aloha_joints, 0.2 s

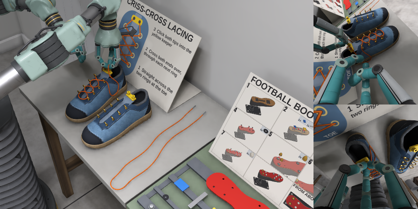R joints 110 -5 -114 38 -100 120 -56, 600 -15 145, -8 -8 -99, -58 -81 11, 0, tips 0 -4 144, 7 7 146, -7 6 146. L joints 82 47 -69 114 -104 65 -115, 513 64 142, 28 -72 -64, -95 -31 -6, 21, tips 0 -28 102, 12 -7 146, -12 -7 147. Torso joints 203. Base. Camera 287 -1073 1000, 31 65 -70, 90 -43 0
[1.426, 0.823, -1.210, 1.994, -1.823, 1.130, -2.014, 0.15, 0.000, -0.028, 0.102, 0.012, -0.007, 0.146, -0.012, -0.007, 0.147, 1.921, -0.095, -1.983, 0.662, -1.743, 2.099, -0.978, 0.00, 0.000, -0.004, 0.144, 0.007, 0.007, 0.146, -0.007, 0.006, 0.146, 0.203, 0.000, 0.000, 0.000]

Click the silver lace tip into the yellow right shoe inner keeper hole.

[1.425, 0.822, -1.210, 1.994, -1.823, 1.130, -2.015, 0.15, 0.000, -0.028, 0.102, 0.012, -0.007, 0.146, -0.013, -0.007, 0.147, 1.919, -0.095, -1.982, 0.663, -1.743, 2.097, -0.976, 0.03, 0.000, 0.010, 0.136, -0.011, -0.001, 0.135, 0.010, -0.002, 0.135, 0.203, 0.000, 0.000, 0.001]
